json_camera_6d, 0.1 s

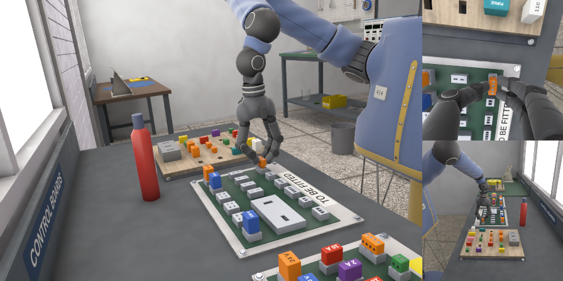R 140 45 927, 14 94 31, 93 -23 28, 10, tips 0 -16 175, 15 17 177, -15 16 177. Base. Camera 1330, -11 -95 -30
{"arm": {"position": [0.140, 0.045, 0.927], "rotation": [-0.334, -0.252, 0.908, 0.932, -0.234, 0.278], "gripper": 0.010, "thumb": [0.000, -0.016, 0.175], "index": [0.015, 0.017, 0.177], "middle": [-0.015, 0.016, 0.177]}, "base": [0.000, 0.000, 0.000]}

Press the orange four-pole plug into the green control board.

{"arm": {"position": [0.141, 0.048, 0.928], "rotation": [-0.334, -0.252, 0.908, 0.932, -0.234, 0.278], "gripper": 0.000, "thumb": [0.000, 0.008, 0.163], "index": [0.015, -0.004, 0.169], "middle": [-0.015, -0.004, 0.168]}, "base": [0.000, 0.000, 0.000]}
